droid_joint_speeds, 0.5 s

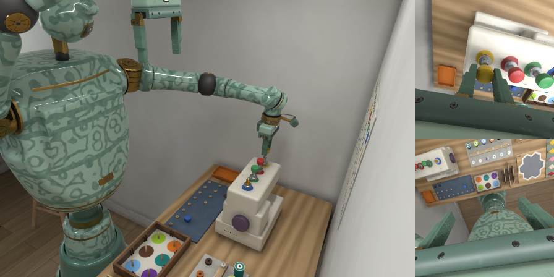R joints 149 -1 -104 57 -90 137 -172, 382 11 712, 6 0 -100, 0 -100 0, 110. L joints 77 52 -69 65 115 -113 49, 539 442 297, 0 -1 -100, 2 -100 1, 27. Torso joints 430. Base. Camera 801 -520 847, -42 78 -46, 87 50 4

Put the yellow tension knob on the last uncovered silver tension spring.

[0.00, 0.00, 0.00, 0.00, 0.00, 0.00, 0.00, 0.00, -0.01, -0.01, 0.00, -0.01, -0.01, 0.02, -0.01, 0.83, 0.000, 0.000, 0.000, 0.000]
